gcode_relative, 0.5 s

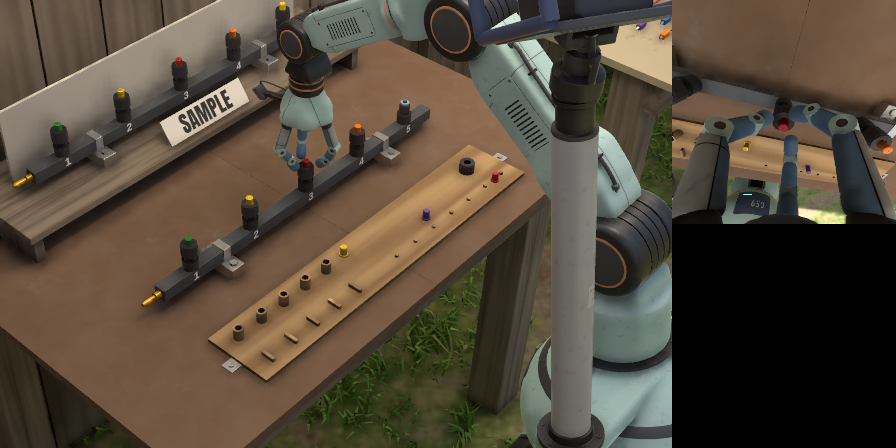R 566 0 910, 0 0 -100, -26 -96 0, 29, tips 0 -23 146, 21 3 145, -15 19 145. Base. Camera -495 1148 2109, 49 -57 -65, -75 -66 2

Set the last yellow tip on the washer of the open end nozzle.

G91 G1 X-45.3 Y18.1 Z16.0 A0.0 B-0.2 C16.4 S33.3
M100 (thumb) 0.0 -2.2 1.0
M100 (index) 1.6 8.6 1.6
M100 (middle) -6.4 -4.9 1.4
